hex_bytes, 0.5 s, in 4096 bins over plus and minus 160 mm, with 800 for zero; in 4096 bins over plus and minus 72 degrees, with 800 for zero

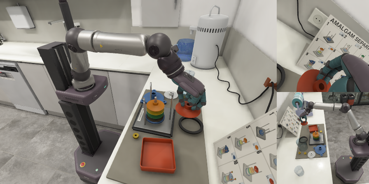R 168 334 386, 2 100 -1, 91 -2 -42, 21, tips 15 28 124, 23 63 125, 6 63 125, -10 43 56, -22 42 51. Base. Camera 567, -3 57 82, 100 5 0

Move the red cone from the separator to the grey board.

71294BD8D8027F77B4EFF800800800800800800800800800800800800800800800800800800
